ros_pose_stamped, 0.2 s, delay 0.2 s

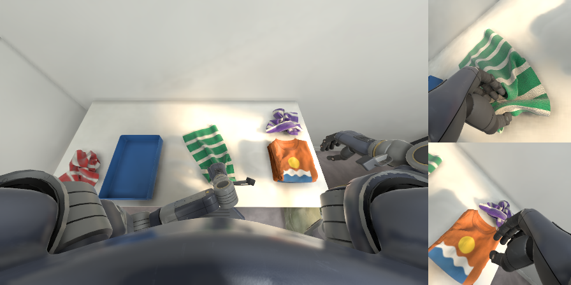R 302 -407 263, 0 0 -100, 99 17 0, 18, tips 15 30 124, 21 63 125, 4 63 125, -13 64 122, -28 66 109. L 279 -30 45, 0 0 -100, -98 -20 0, 33, tips 15 -22 124, 21 -70 126, 3 -70 126, -14 -73 123, -27 -78 111. Base. Head 0 62. Camera 96 -2 730, 47 0 -88, 0 -100 0
right_pose: {position: {x: 0.3021, y: -0.4066, z: 0.2634}, orientation: {x: 0.644, y: 0.765, z: 0.000, w: 0.000}}
right_gripper: {position: 0.0184}
right_thumb: {thumb_x: 0.0148, thumb_y: 0.0301, thumb_z: 0.1244}
right_index: {index_x: 0.0208, index_y: 0.0635, index_z: 0.1252}
right_middle: {middle_x: 0.0039, middle_y: 0.0634, middle_z: 0.1252}
right_ring: {ring_x: -0.0126, ring_y: 0.0637, ring_z: 0.1219}
right_little: {little_x: -0.0276, little_y: 0.0662, little_z: 0.1089}
left_pose: {position: {x: 0.2787, y: -0.0301, z: 0.0451}, orientation: {x: -0.775, y: 0.633, z: 0.003, w: 0.001}}
left_gripper: {position: 0.0333}
left_thumb: {thumb_x: 0.0154, thumb_y: -0.0217, thumb_z: 0.1240}
left_index: {index_x: 0.0213, index_y: -0.0701, index_z: 0.1259}
left_middle: {middle_x: 0.0031, middle_y: -0.0699, middle_z: 0.1259}
left_ring: {ring_x: -0.0136, ring_y: -0.0729, ring_z: 0.1235}
left_little: {little_x: -0.0272, little_y: -0.0780, little_z: 0.1107}
base: {forward: 0.0000, left: 0.0000, turn_left: 0.000}
head: {pan: -0.001, tilt: 1.081}

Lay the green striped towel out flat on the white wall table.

right_pose: {position: {x: 0.3021, y: -0.4067, z: 0.2634}, orientation: {x: 0.644, y: 0.765, z: 0.000, w: 0.001}}
right_gripper: {position: 0.0186}
right_thumb: {thumb_x: 0.0149, thumb_y: 0.0298, thumb_z: 0.1240}
right_index: {index_x: 0.0209, index_y: 0.0643, index_z: 0.1253}
right_middle: {middle_x: 0.0038, middle_y: 0.0641, middle_z: 0.1257}
right_ring: {ring_x: -0.0125, ring_y: 0.0637, ring_z: 0.1219}
right_little: {little_x: -0.0276, little_y: 0.0663, little_z: 0.1089}
left_pose: {position: {x: 0.2785, y: -0.0299, z: 0.0499}, orientation: {x: -0.775, y: 0.632, z: 0.003, w: 0.000}}
left_gripper: {position: 0.0460}
left_thumb: {thumb_x: 0.0144, thumb_y: -0.0157, thumb_z: 0.1240}
left_index: {index_x: 0.0203, index_y: -0.0781, index_z: 0.1249}
left_middle: {middle_x: 0.0041, middle_y: -0.0779, middle_z: 0.1249}
left_ring: {ring_x: -0.0126, ring_y: -0.0779, ring_z: 0.1215}
left_little: {little_x: -0.0276, little_y: -0.0805, little_z: 0.1094}
